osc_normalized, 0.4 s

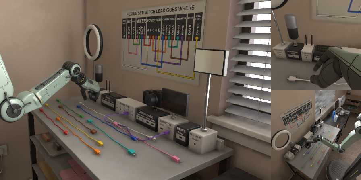R 575 314 866, -1 52 -85, 100 -1 -2, 6, tips 19 39 149, 21 74 150, 8 52 90, -14 48 79. Base. Camera 209 -1006 1217, 44 87 -22, 89 -45 3

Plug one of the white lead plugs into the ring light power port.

[-0.076, 0.282, -0.031, -0.002, 0.004, 0.197, 0.90, 0.000, 0.000, 0.000, 0.000, 0.000, 0.000, 0.000, 0.000, 0.000, 0.000, 0.000, 0.000, 0.000, 0.000, 0.000]
